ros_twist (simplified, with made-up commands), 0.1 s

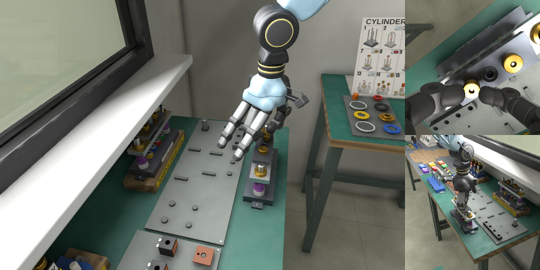R 728 -71 119, 0 0 -100, 50 87 0, 15, tips 0 -21 159, 30 125 157, 0 17 160, -30 124 157. Camera 611 511 561, 37 -71 -60, -90 -42 -7

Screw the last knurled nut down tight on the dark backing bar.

twist: {linear: {x: 0.000, y: 0.000, z: 0.000}, angular: {x: 0.00, y: 0.00, z: 0.00}}
gripper: {position: 0.000}
thumb: {thumb_x: 0.000, thumb_y: 0.034, thumb_z: -0.008}
index: {index_x: 0.000, index_y: -0.012, index_z: 0.011}
middle: {middle_x: 0.000, middle_y: -0.045, middle_z: -0.016}
ring: {ring_x: 0.000, ring_y: -0.031, ring_z: 0.031}
